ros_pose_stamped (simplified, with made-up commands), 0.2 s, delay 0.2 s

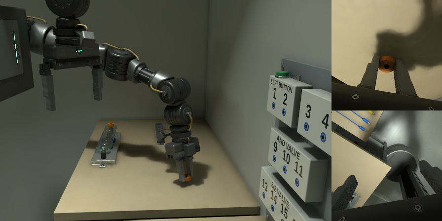R 419 -224 356, 0 0 -100, -59 -80 0, 110. L 670 61 31, 14 -14 -98, 73 68 1, 26. Base. Camera 654 -881 517, -5 96 -27, 100 6 0
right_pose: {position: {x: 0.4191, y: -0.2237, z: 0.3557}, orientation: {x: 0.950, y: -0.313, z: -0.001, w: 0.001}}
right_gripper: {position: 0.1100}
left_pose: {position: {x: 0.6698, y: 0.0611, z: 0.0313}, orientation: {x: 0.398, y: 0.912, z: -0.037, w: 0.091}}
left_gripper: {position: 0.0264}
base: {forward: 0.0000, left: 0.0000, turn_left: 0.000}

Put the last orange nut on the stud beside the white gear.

right_pose: {position: {x: 0.4187, y: -0.2226, z: 0.3562}, orientation: {x: 0.950, y: -0.313, z: -0.001, w: 0.001}}
left_pose: {position: {x: 0.6037, y: 0.0940, z: 0.0526}, orientation: {x: 0.472, y: 0.876, z: -0.048, w: 0.087}}
left_gripper: {position: 0.0000}
